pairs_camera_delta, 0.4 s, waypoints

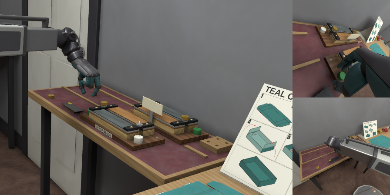R -227 -22 1559, -9 96 27, 92 19 -34, 33, tips 15 24 122, 24 71 123, 7 72 123, -8 31 78, -18 32 70. Base. Camera 527, 9 -96 -28

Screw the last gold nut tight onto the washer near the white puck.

position x=-36 y=-5 z=+34 rotation rx=+3.5 ry=-29.6 rz=-8.6 grip=-1 thumb thumb_x=+0 thumb_y=+0 thumb_z=+0 index index_x=+0 index_y=+0 index_z=+0 middle middle_x=+0 middle_y=+0 middle_z=+0 ring ring_x=+0 ring_y=+0 ring_z=-1 little little_x=+0 little_y=+0 little_z=+1 | base forward=+0 left=+0 turn_left=+0.0
